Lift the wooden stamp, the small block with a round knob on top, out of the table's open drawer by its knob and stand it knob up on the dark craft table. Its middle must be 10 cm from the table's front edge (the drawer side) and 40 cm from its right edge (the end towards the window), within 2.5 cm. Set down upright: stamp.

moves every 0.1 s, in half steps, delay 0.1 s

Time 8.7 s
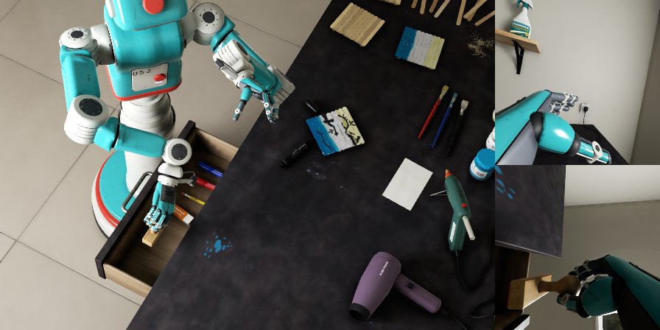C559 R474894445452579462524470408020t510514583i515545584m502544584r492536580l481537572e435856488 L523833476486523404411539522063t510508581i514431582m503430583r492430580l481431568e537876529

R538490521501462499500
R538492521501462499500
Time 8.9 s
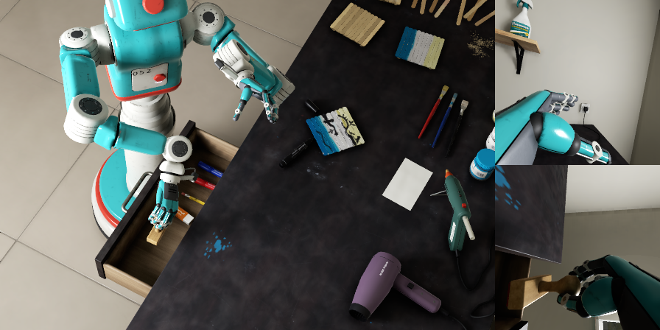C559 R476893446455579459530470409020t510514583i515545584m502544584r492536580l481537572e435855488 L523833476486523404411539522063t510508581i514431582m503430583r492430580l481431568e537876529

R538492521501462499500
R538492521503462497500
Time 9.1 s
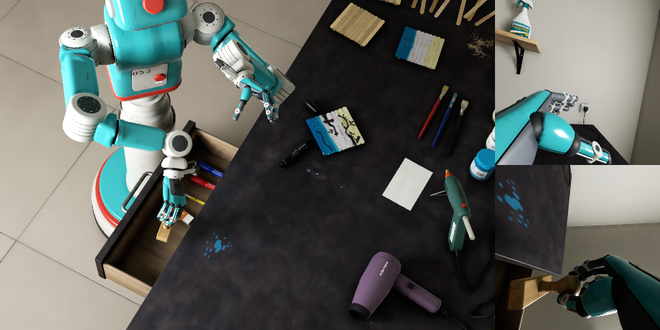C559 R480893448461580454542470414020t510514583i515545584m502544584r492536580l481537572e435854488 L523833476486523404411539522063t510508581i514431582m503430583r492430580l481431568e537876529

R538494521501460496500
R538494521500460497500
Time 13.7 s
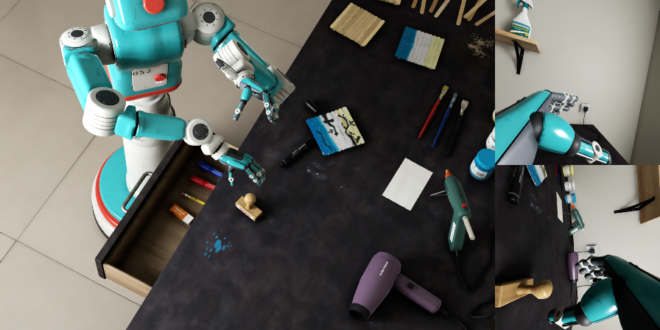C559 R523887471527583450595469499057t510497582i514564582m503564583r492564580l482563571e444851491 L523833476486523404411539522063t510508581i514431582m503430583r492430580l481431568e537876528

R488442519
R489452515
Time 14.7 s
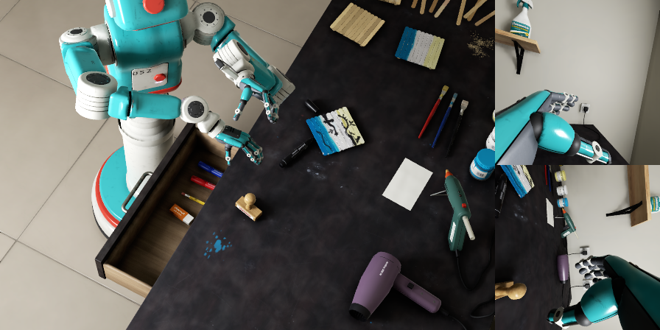C559 R521874475527583451595469499057t510497582i514564582m503564583r492564580l482563571e441842493 L523833476486523404411539522063t510508581i514431582m503430583r492430580l481431568e537876528

hold
hold
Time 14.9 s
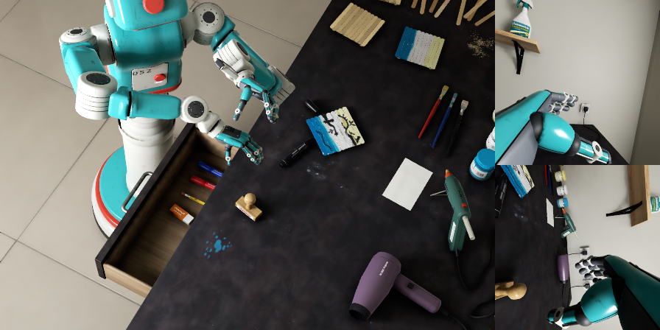C559 R521874475527583451595469499057t510497582i514564582m503564583r492564580l482563571e441842493 L523833476486523404411539522063t510508581i514431582m503430583r492430580l481431568e537876528

hold
hold
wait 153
done
